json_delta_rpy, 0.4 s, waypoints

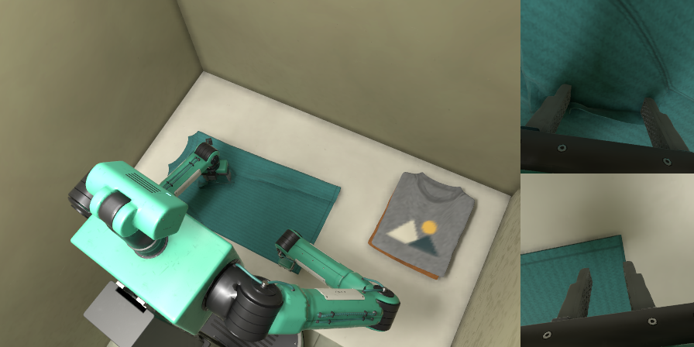R 329 -130 68, 0 0 -100, -100 -10 0, 36. L 449 326 29, 0 0 -100, 53 -85 0, 80. Base. Camera 6 -495 1792, 28 35 -89, 58 -80 -13

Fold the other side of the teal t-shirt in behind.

{"right": {"position": {"x": 0.1, "y": 0.1, "z": 0.0}, "rotation": {"roll": 0.5, "pitch": -0.4, "yaw": -0.4}}, "left": {"position": {"x": -5.2, "y": -4.0, "z": 0.2}, "rotation": {"roll": -0.1, "pitch": 0.0, "yaw": 0.0}}}
